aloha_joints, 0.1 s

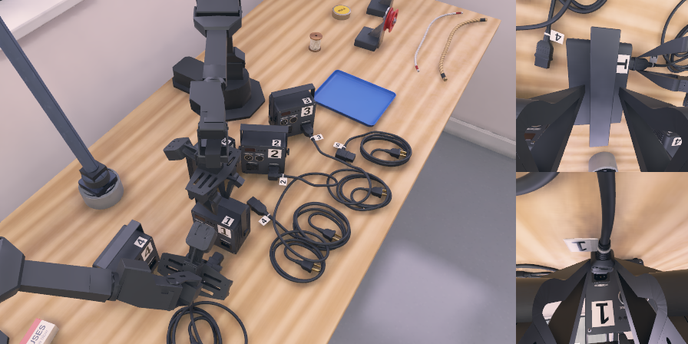R joints 43 30 95 57 45 -95, 364 -29 39, -13 68 -72, -99 -16 2, 25. L joints 57 21 80 0 71 -118, 325 64 128, 7 -12 -99, 8 -99 13, 40. Camera 700 -362 928, -34 53 -78, 84 54 0
[0.992, 0.361, 1.404, 0.004, 1.235, -2.064, 0.61, 0.743, 0.525, 1.655, 0.989, 0.778, -1.653, 0.39]

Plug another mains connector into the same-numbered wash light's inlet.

[0.992, 0.325, 1.462, 0.008, 1.159, -2.065, 0.61, 0.743, 0.525, 1.655, 0.989, 0.778, -1.653, 0.23]
